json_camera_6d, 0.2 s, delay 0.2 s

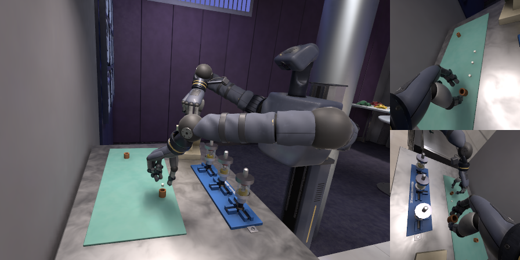R 0 -28 916, -8 96 27, -33 23 -91, 14, tips 15 32 124, 24 62 125, 6 60 125, -10 42 56, -22 41 51. L -98 155 724, -8 96 28, 81 22 -54, 31, tips 15 -24 124, 24 -70 125, 6 -70 125, -10 -40 66, -22 -39 60. Base. Camera 1281, 8 -96 -27
{"right": {"position": [0.000, -0.028, 0.916], "rotation": [0.940, 0.165, -0.299, -0.332, 0.232, -0.914], "gripper": 0.014, "thumb": [0.015, 0.032, 0.124], "index": [0.024, 0.062, 0.125], "middle": [0.006, 0.060, 0.125], "ring": [-0.010, 0.042, 0.056], "little": [-0.022, 0.041, 0.051]}, "left": {"position": [-0.098, 0.155, 0.724], "rotation": [0.581, -0.186, 0.792, 0.810, 0.223, -0.542], "gripper": 0.031, "thumb": [0.015, -0.024, 0.124], "index": [0.024, -0.070, 0.125], "middle": [0.006, -0.070, 0.125], "ring": [-0.010, -0.040, 0.066], "little": [-0.022, -0.039, 0.060]}, "base": [0.000, 0.000, 0.000]}

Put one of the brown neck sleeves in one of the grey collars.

{"right": {"position": [0.065, 0.000, 0.890], "rotation": [0.950, 0.153, -0.274, -0.304, 0.236, -0.923], "gripper": 0.000, "thumb": [0.016, 0.046, 0.119], "index": [0.022, 0.055, 0.123], "middle": [0.006, 0.053, 0.122], "ring": [-0.010, 0.042, 0.056], "little": [-0.021, 0.041, 0.051]}, "left": {"position": [-0.102, 0.167, 0.726], "rotation": [0.537, -0.195, 0.820, 0.840, 0.214, -0.499], "gripper": 0.031, "thumb": [0.015, -0.023, 0.124], "index": [0.024, -0.070, 0.125], "middle": [0.006, -0.069, 0.125], "ring": [-0.010, -0.040, 0.066], "little": [-0.021, -0.039, 0.060]}, "base": [0.000, 0.000, 0.000]}
